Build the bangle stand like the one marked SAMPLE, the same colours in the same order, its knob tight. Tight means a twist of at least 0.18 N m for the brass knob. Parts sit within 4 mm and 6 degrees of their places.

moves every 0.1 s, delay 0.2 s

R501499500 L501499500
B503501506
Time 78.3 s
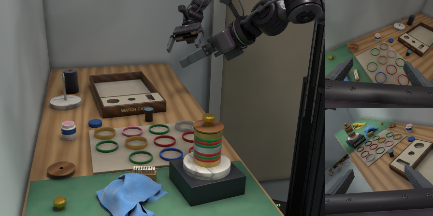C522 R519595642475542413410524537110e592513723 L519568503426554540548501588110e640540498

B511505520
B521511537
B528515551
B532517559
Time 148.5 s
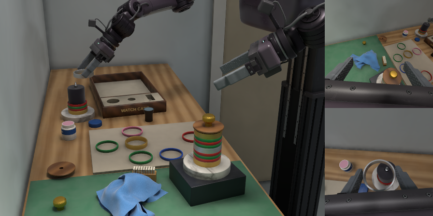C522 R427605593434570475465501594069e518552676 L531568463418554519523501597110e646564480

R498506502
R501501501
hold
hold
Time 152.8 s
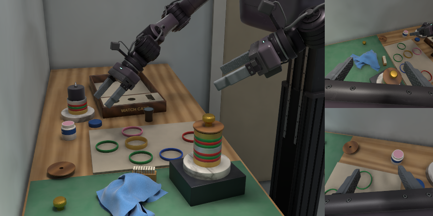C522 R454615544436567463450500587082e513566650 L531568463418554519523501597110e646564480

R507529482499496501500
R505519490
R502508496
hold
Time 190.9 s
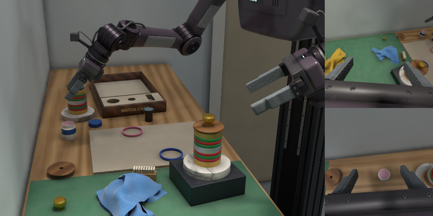C522 R427607541437577488482500598092e522581619 L544568427416554508510501599110e655563462

B523535530
B517525522
B510514513
hold
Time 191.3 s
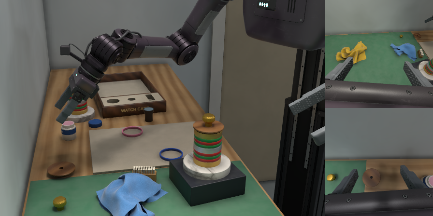C522 R430607502439577482472500596092e516581587 L558568401416554499500501600110e665564446

hold
hold
hold
hold
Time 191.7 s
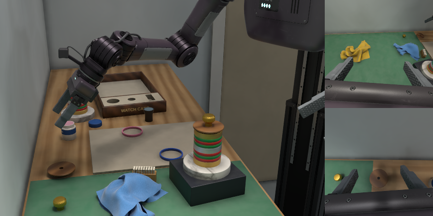C522 R431607499439577481471500596092e515581581 L560567399416554498498502600110e668564443

hold
hold
hold
hold
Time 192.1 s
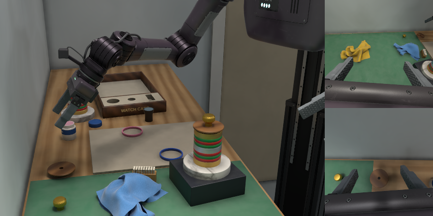C522 R431607497439577481470500596092e515581581 L560568398416554498498501600110e667563443

hold
R501506500
R502514498
R502525497
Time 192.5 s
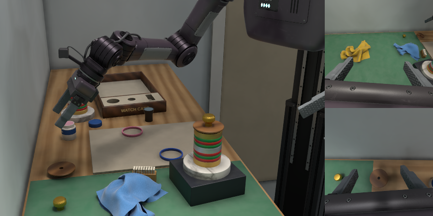C522 R431607498439577481470500596092e515581581 L560568398416554498498501600110e667564443

R503535497
R503540497500499500500
R503539497e497499499
R503529497e499500497
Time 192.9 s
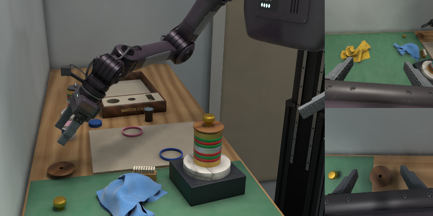C522 R432620496439577481470500596092e513579583 L560568398416554498498501600110e667564443

R503517498e500500497
R501507500e500500498
R501502501e500501499
Re500500499
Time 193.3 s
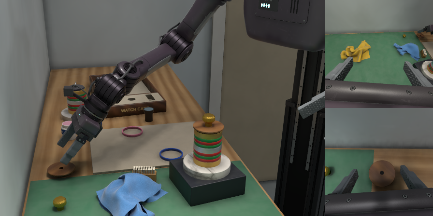C522 R433632494439577481470500595092e512578583 L560568398416554498498501600110e667563443

hold
R500501501
R497507502
R494513502
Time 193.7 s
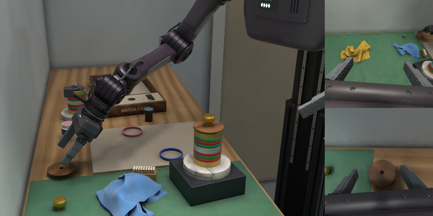C522 R433632495439577481470500595092e512578583 L560568398416554498498501600110e667563443

R493518503
R494520503
R497517502
R500512501
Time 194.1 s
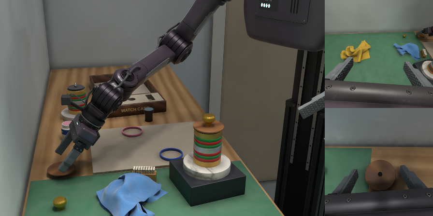C522 R430639495439577481470500595092e511578581 L560568398416554498498501600110e667564443

hold
R500501502500500501500
hold
R501500501500500500478
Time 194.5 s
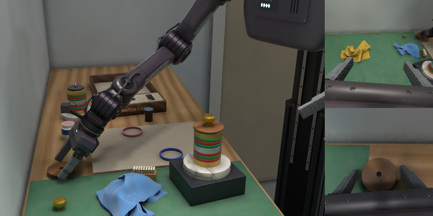C522 R429643495439577481470500595092e511578580 L560568398416554498498501600110e667564443

hold
hold
R500499501
hold
hold
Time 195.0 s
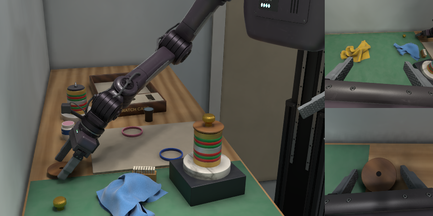C522 R429644495439577481470500595090e511578580 L560568398416554498498501600110e667564443

hold
hold
R501491501
R501481501
R500467502e502500505
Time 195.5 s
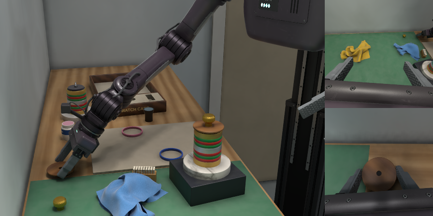C522 R429643495439577481470500595073e511578580 L560568398416554498498501600110e667564443

R500454501
R500448501
R500447502
R499449509500501500500
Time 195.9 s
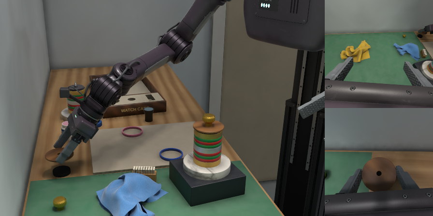C522 R430630495439577481470500595073e511578583 L560568398416554498498501600110e667564443

R499455519499502500500e511508496
R498472535499504500500e517509505
R497489549500507500500e519506515
R496497555500507500500
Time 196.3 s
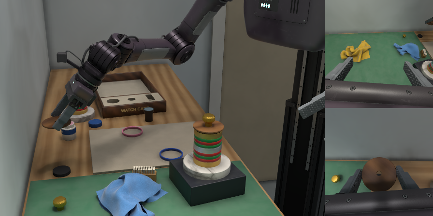C522 R429608499438576481471500596073e514580582 L560568398416554498498501600110e667564443

R496500556500507500500
R496500555500507500500
R496500555500507500500
R497500554501507500500e520504509
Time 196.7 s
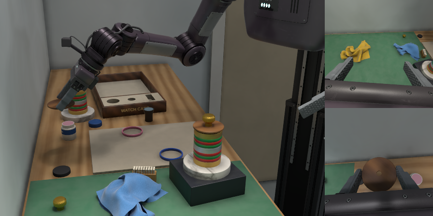C522 R427605522437576487481501598073e524582590 L560568398416554498498501600110e667563443

R497500554501507500500e519504506
R497499555500507500500e516502505
R497499555500506500500
R497500555500506500500
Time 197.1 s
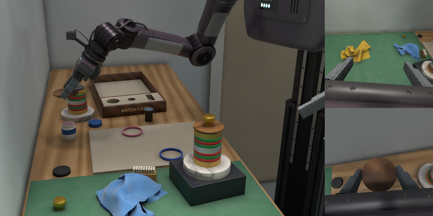C522 R425605546436577494491500600073e533584595 L560568398416554498498501600110e667564443

R497500555500507500500
R497499555500507500500e505500503
R496500554500507500500e503500503
R497504552500507500500e503497508
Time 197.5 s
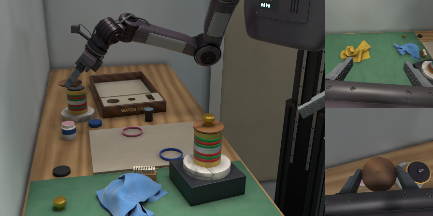C522 R423605571436577500501501600073e538584597 L560568398416554498498501600110e667563443

R498508546501506500500e504495511
R499513530501504500500
R500515513
R501510503
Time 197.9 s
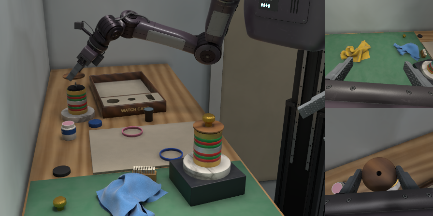C522 R422607593436577507511500599073e540583600 L560567398416554498498501600110e667563443

hold
hold
hold
hold
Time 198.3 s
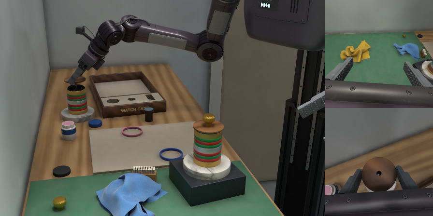C522 R421612596436577508512500599073e542582603 L560568398416554498498501600110e667563443

hold
R501499500
R501499499
hold
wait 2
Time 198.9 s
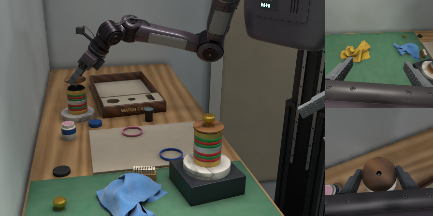C522 R421611596436577508512500599073e542582603 L560568398416554498498501600110e667563443

R501503501
R501507501
R501508500
R501508501
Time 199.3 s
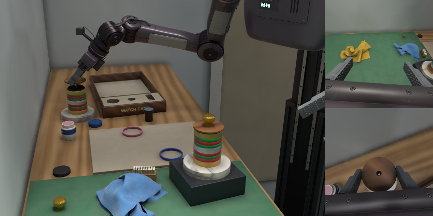C522 R421613596436577508512500599073e542582603 L560568398416554498498501600110e667563443

R501507501
R501505500
R501503500
R501503501500500500515
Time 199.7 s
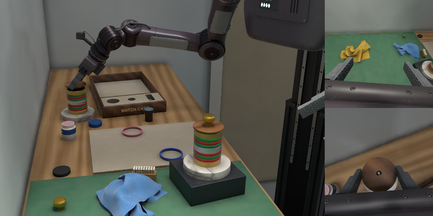C522 R422616596436577508512500599073e543582604 L560568398416554498498501600110e667563443

R501502501
hold
hold
hold
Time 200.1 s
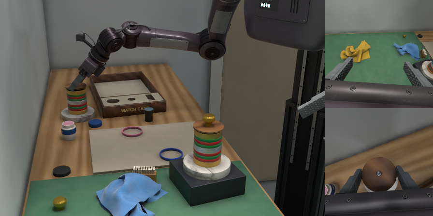C522 R422617596436577508512500599073e543581605 L560568398416554498498501600110e667563443

hold
hold
hold
R507494500
R514489496500499500460
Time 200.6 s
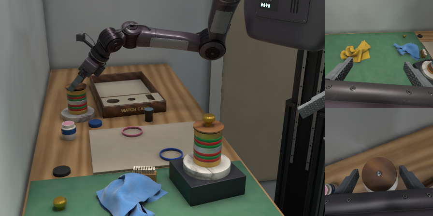C522 R422617596436577508512500599088e543581605 L560568398416554498498501600110e667563443

R518487482500495501460e513506492
R518488466499491501460
R512493454499488501500
R506500446499485501500
